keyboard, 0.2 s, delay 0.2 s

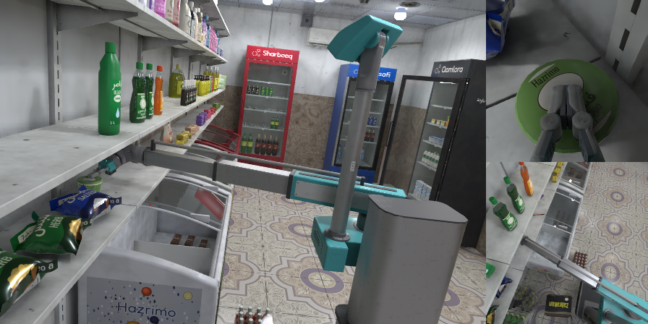R -556 453 1320, -43 36 -83, -89 0 45, 0. Camera 1646, 3 24 97, 99 -11 0

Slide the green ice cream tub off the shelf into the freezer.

> d16 f1 w26
